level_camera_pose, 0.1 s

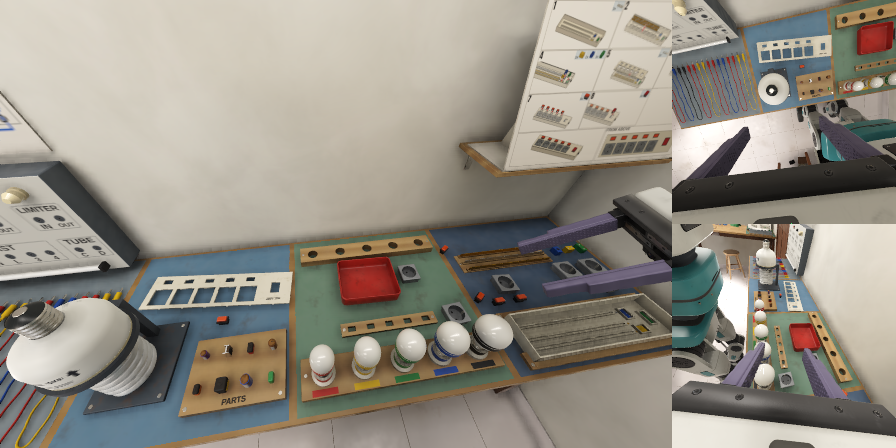R 320 294 218, -79 60 10, 12 0 99, 70. L -368 100 79, 0 100 0, 99 0 10, 128. Base. Head -6 43. Camera 550, 0 68 73, 100 0 0
R580573305421560510512500599070 L408525270500600500599500510128 B500500500 E500500

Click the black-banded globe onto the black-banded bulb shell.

R581568308420559510512500599070
